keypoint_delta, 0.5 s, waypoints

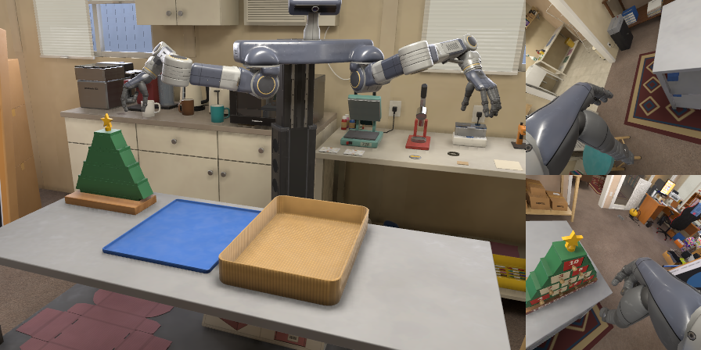R -480 314 1729, 0 98 -20, -97 -5 -24, 28, tips 15 17 124, 15 77 125, 6 43 74, -10 40 66, -22 39 60. L 735 293 1588, 0 100 0, -32 0 95, 96, tips 15 12 123, 21 -106 124, 4 -106 125, -13 -107 122, -28 -104 102. Base. Camera 629, 0 32 95, 100 0 0

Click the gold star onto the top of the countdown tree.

R520529548488496473494500505t500500500i500500500m500500500r500500500l500501499 L500500500501500500501501500 B501500500
